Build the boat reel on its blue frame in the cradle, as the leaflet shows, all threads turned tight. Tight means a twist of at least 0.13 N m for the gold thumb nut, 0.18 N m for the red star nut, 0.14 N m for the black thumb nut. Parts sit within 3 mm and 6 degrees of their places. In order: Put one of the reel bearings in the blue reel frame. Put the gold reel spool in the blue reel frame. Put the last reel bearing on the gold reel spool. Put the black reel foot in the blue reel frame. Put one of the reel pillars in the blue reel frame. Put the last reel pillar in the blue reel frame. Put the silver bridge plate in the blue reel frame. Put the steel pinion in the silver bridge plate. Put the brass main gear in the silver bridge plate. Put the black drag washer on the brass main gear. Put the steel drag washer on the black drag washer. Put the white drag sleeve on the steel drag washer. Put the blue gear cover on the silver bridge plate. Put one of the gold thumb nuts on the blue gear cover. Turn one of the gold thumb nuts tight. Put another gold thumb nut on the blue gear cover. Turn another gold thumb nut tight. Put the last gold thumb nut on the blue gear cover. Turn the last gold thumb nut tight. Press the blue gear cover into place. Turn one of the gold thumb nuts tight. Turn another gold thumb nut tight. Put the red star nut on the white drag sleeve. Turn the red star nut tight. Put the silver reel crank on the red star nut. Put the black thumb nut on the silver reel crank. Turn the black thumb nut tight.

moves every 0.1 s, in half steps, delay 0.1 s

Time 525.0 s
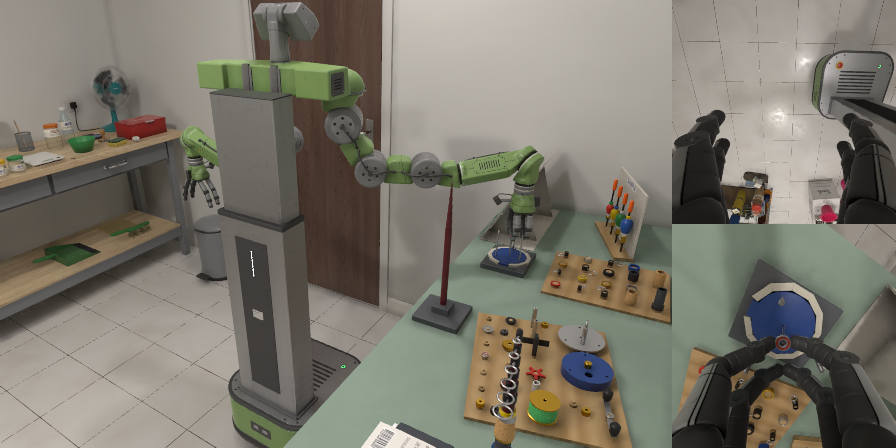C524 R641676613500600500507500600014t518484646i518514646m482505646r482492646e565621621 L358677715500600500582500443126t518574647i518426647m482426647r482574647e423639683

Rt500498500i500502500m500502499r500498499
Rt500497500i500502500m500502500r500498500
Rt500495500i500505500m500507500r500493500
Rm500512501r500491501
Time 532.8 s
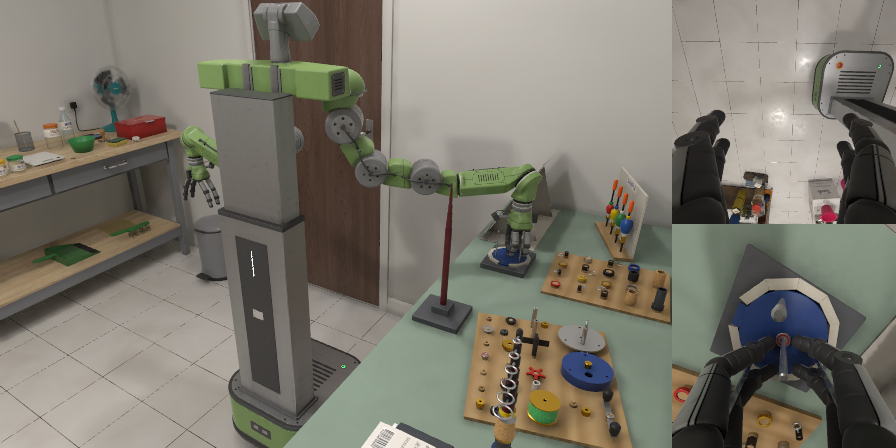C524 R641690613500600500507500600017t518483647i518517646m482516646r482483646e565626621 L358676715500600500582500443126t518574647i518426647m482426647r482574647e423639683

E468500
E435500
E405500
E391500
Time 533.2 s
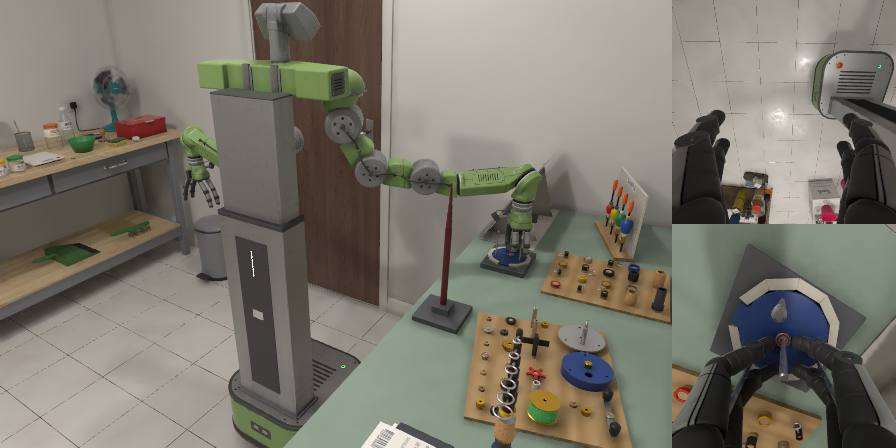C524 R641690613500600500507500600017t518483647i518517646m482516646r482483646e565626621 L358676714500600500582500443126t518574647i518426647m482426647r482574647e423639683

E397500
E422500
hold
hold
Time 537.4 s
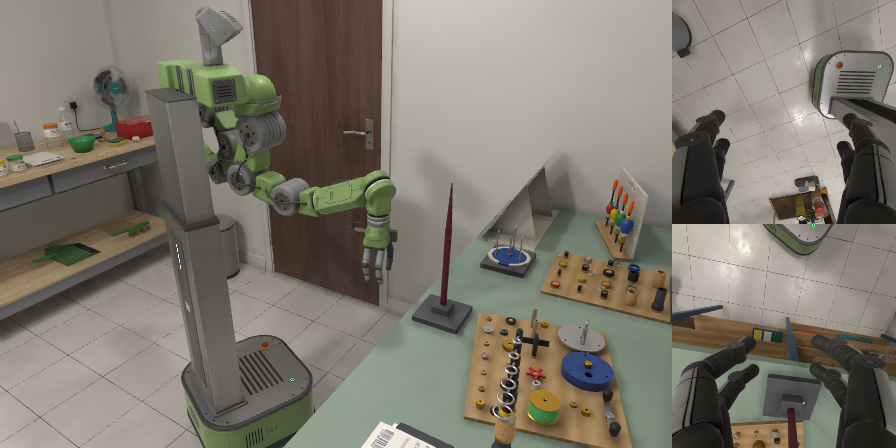C524 R522673555501600500539500592061t518461647i518539646m482539646r482461646e462631596 L342677747501600500553499415126t518574647i518426647m482426647r482574647e391638692

B509477491
B513468486
B515459482
B518451479
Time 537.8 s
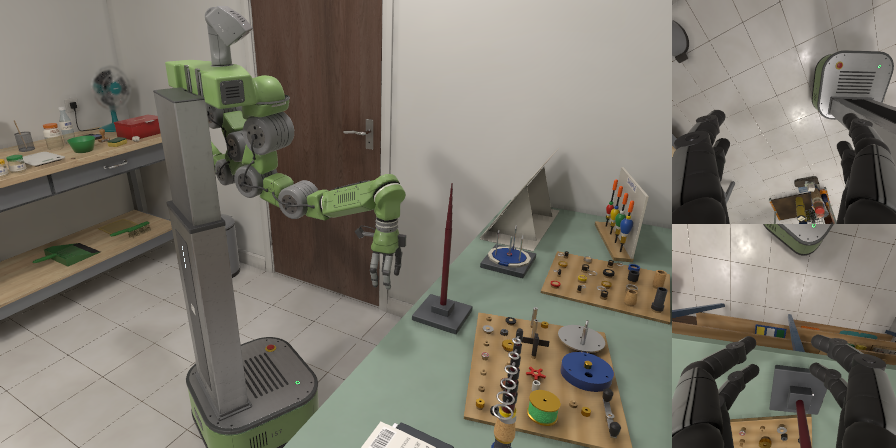C524 R530674545500600500541500591061t518461647i518539646m482539646r482461646e472631586 L356677742500600500550500414126t518574647i518426647m482426647r482574647e404638684

B520445476
B523441474
B524438473
B524437473
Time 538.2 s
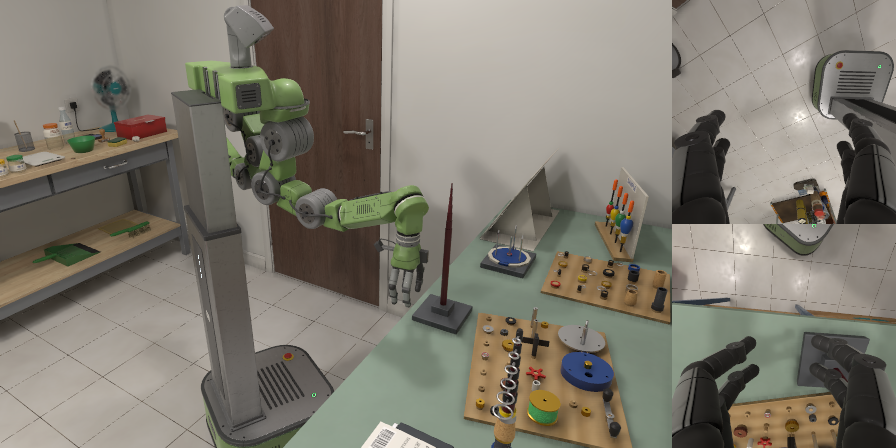C524 R542674520500600500548500588061t518461647i518539646m482539646r482461646e488631565 L383677729500600500544500410126t518574647i518426647m482426647r482574647e428638667

B523437473
B522440473
B521444475
B519450478
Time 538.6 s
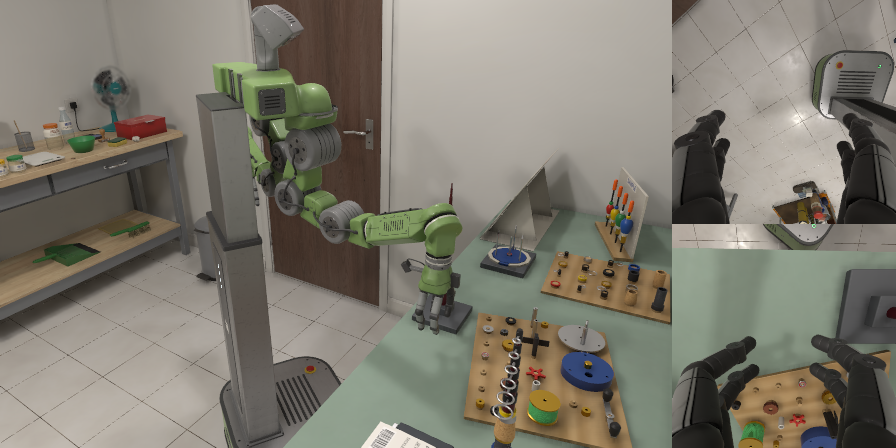C524 R555674492500600500554500584061t518461647i518539646m482539646r482461646e502631542 L412676713500600500537500407126t518574647i518426647m482426647r482574647e451638648

B517456481
B513465485
B510475489
B506485494
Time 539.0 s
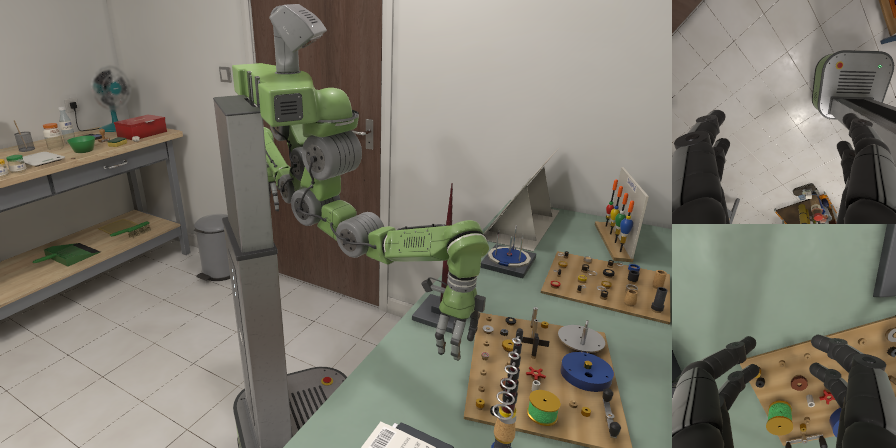C524 R561675473500600500559500581061t518461647i518539646m482539646r482461646e511631527 L430676701500600500532500405126t518574647i518426647m482426647r482574647e464639636

hold
hold
hold
hold
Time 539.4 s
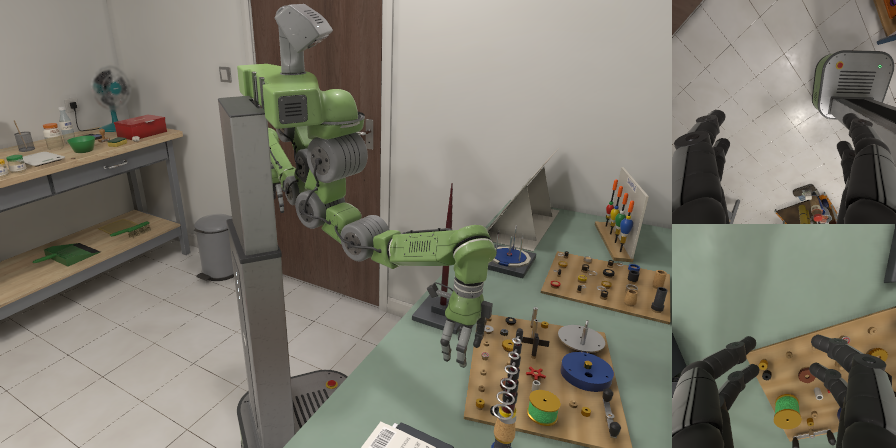C524 R562674470500600500559500581061t518461647i518539646m482539646r482461646e511631526 L432677699500600500531500405126t518574647i518426647m482426647r482574647e465639635

hold
hold
hold
hold
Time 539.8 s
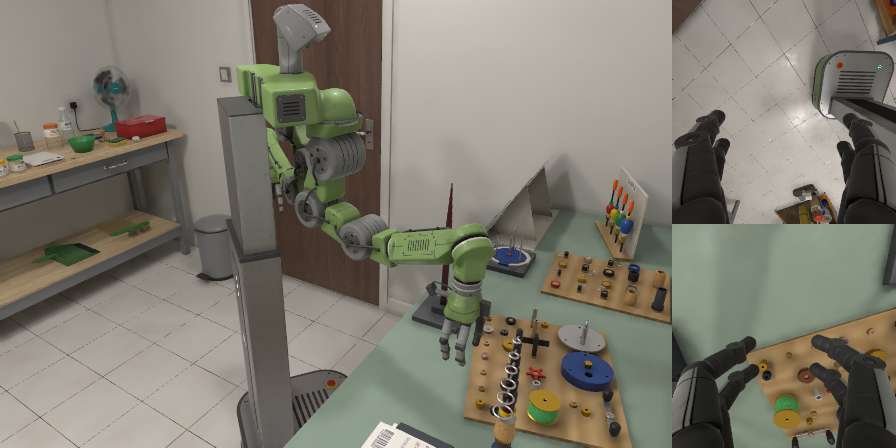C524 R562674470500600500559500581061t518461647i518539646m482539646r482461646e512631525 L432676699500600500531500405126t518574647i518426647m482426647r482574647e465638635

hold
R511490492
R528486478
R557494458
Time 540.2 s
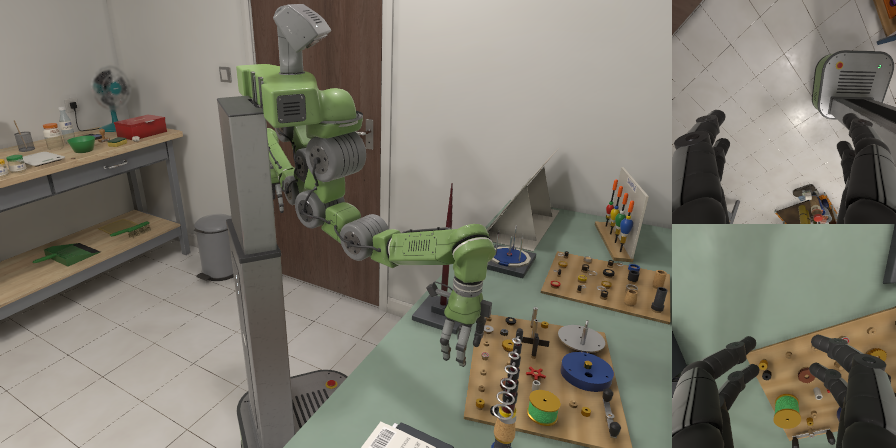C524 R563673469500600500559500581061t518461647i518539646m482539646r482461646e514630523 L432677699500600500531500405126t518574647i518426647m482426647r482574647e465638635

R582504441500502500500
R598510428
R604512425
R600514428
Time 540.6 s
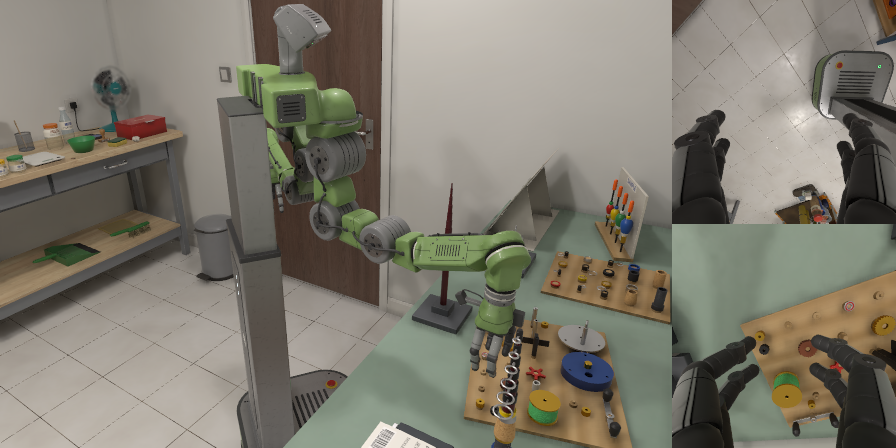C524 R578674459499600501560500580061t518461647i518539646m482539646r482461646e526627512 L432677699500600500531500405126t518574647i518426647m482426647r482574647e465638635

R591516434497502496500
R568522450
R543526469
R520520488e514510489
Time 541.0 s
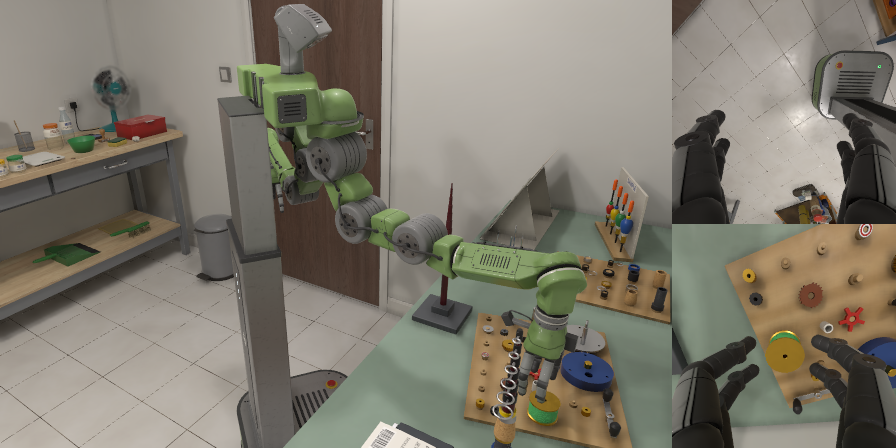C524 R598679445499600501561499580061t518461647i518539646m482539646r482461646e543619497 L432676699500600500531500405126t518574647i518426647m482426647r482574647e465638635

hold
R498500500
hold
R496502501
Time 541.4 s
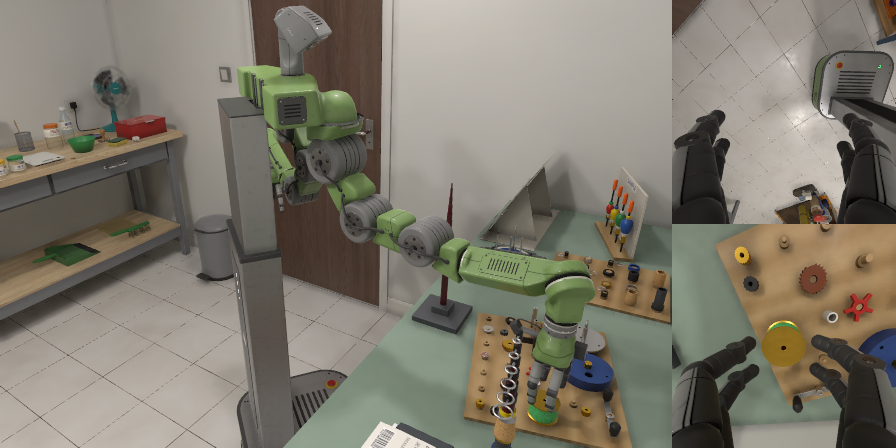C524 R600681444500600500561500580061t518461647i518539646m482539646r482461646e544620497 L432676699500600500531500405126t518574647i518426647m482426647r482574647e465639635

R498508500
R498518500
R498528500
R498532502
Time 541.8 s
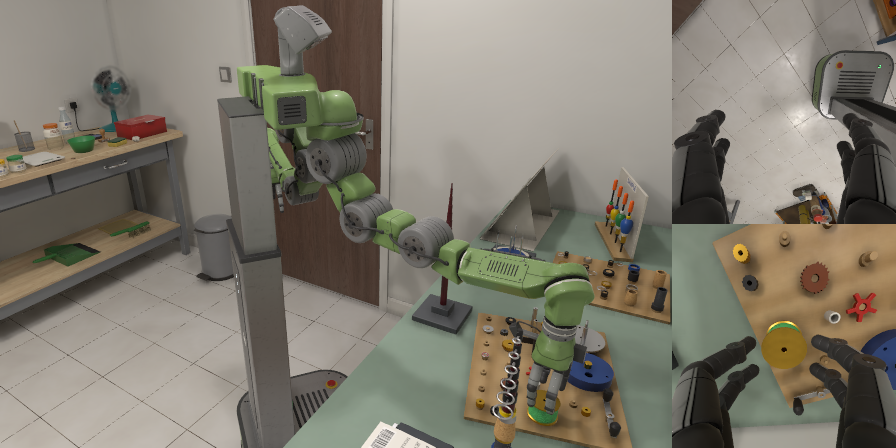C524 R599684443500600500561500580061t518461647i518539646m482539646r482461646e544622497 L432676699500600500531500405126t518574647i518426647m482426647r482574647e465639635

R496526503
R498514500t500503500i500497500m500497500r500503500
R498504500t500509500i500492500m500492500r500508500
Rt500512500i500488500m500488500r500512500
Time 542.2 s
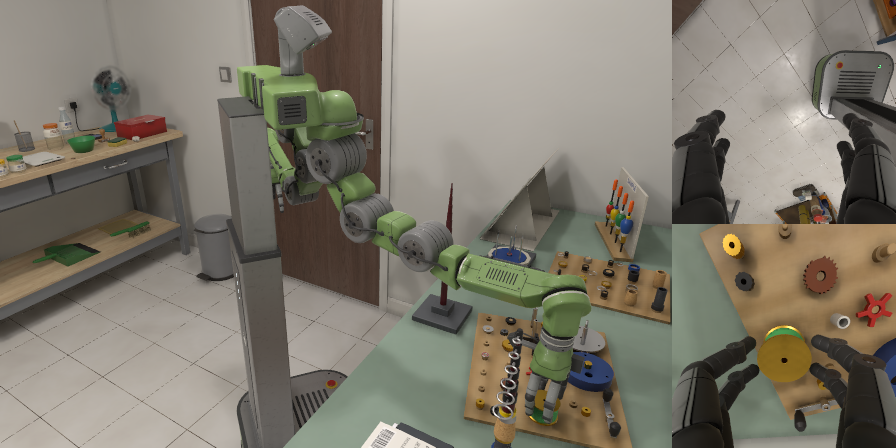C524 R599689444500600500561500580061t518462647i518538646m482538646r482462646e544624497 L432676699500600500531500405126t518574647i518426647m482426647r482574647e465639635

Rt500511500i500488500m500488500r500512500
Rt500503499i500495499m500495499r500505499
Rt500507498i500490498m500491498r500508498
Rt500511496i500484495m500484495r500514495
Rr500515496
Rt500511497m500485496
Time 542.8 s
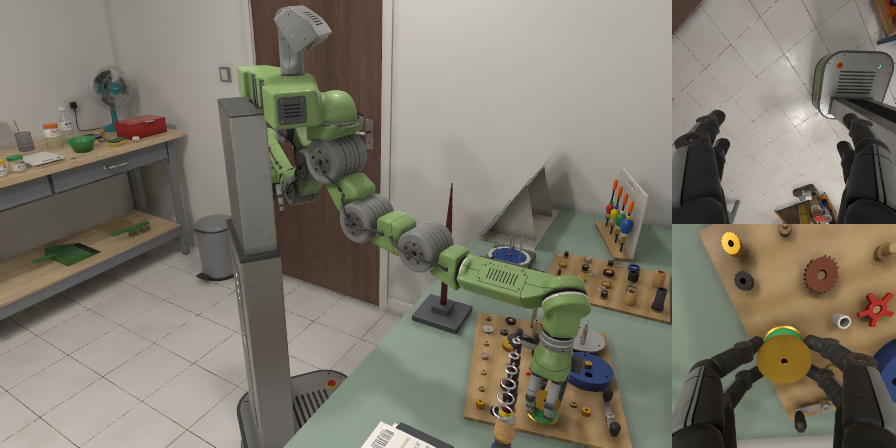C524 R599689443500600500561500580043t518470647i518530646m482530646r482471646e544624497 L432676699500600500531500405126t518574647i518426647m482426647r482574647e465639635

hold
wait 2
R498476502
R494454503
R486444513498492500500
